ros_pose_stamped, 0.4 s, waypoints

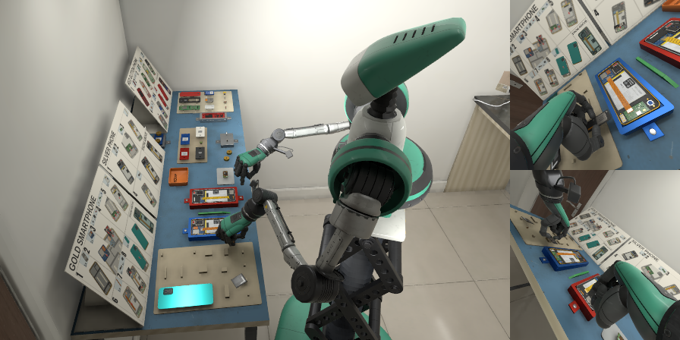R 436 -146 924, 26 35 -90, 55 71 43, 0, tips 21 44 80, 17 48 124, 6 44 74, -10 40 66, -22 39 59. L 398 110 881, 0 0 -100, -92 -40 0, 5, tips 18 -32 106, 18 -61 108, 7 -44 66, -10 -41 59, -22 -41 54. Base. Camera 88 1031 1941, 19 -76 -62, -97 -26 2
right_pose: {position: {x: 0.4356, y: -0.1462, z: 0.9241}, orientation: {x: 0.314, y: 0.923, z: 0.212, w: 0.068}}
right_gripper: {position: 0.0000}
right_thumb: {thumb_x: 0.0208, thumb_y: 0.0438, thumb_z: 0.0803}
right_index: {index_x: 0.0174, index_y: 0.0480, index_z: 0.1242}
right_middle: {middle_x: 0.0057, middle_y: 0.0437, middle_z: 0.0742}
right_ring: {ring_x: -0.0101, ring_y: 0.0399, ring_z: 0.0665}
right_little: {little_x: -0.0221, little_y: 0.0390, little_z: 0.0594}
left_pose: {position: {x: 0.3977, y: 0.1099, z: 0.8814}, orientation: {x: -0.837, y: 0.548, z: 0.000, w: 0.001}}
left_gripper: {position: 0.0055}
left_thumb: {thumb_x: 0.0176, thumb_y: -0.0321, thumb_z: 0.1061}
left_index: {index_x: 0.0179, index_y: -0.0614, index_z: 0.1078}
left_middle: {middle_x: 0.0065, middle_y: -0.0437, middle_z: 0.0661}
left_ring: {ring_x: -0.0103, ring_y: -0.0414, ring_z: 0.0593}
left_little: {little_x: -0.0219, little_y: -0.0412, little_z: 0.0537}
base: {forward: 0.0000, left: 0.0000, turn_left: 0.000}

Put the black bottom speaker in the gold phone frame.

right_pose: {position: {x: 0.4356, y: -0.1459, z: 0.9241}, orientation: {x: 0.317, y: 0.922, z: 0.211, w: 0.066}}
right_thumb: {thumb_x: 0.0209, thumb_y: 0.0439, thumb_z: 0.0799}
right_index: {index_x: 0.0174, index_y: 0.0481, index_z: 0.1242}
right_middle: {middle_x: 0.0057, middle_y: 0.0437, middle_z: 0.0741}
right_ring: {ring_x: -0.0101, ring_y: 0.0399, ring_z: 0.0666}
right_little: {little_x: -0.0221, little_y: 0.0390, little_z: 0.0593}
left_pose: {position: {x: 0.4135, y: 0.0404, z: 0.8797}, orientation: {x: -0.834, y: 0.552, z: 0.000, w: 0.001}}
left_gripper: {position: 0.0018}
left_thumb: {thumb_x: 0.0180, thumb_y: -0.0339, thumb_z: 0.1049}
left_index: {index_x: 0.0188, index_y: -0.0580, index_z: 0.1061}
left_middle: {middle_x: 0.0065, middle_y: -0.0437, middle_z: 0.0666}
left_ring: {ring_x: -0.0105, ring_y: -0.0416, ring_z: 0.0592}
left_little: {little_x: -0.0214, little_y: -0.0407, little_z: 0.0539}
base: {forward: 0.0000, left: -0.0001, turn_left: 0.000}
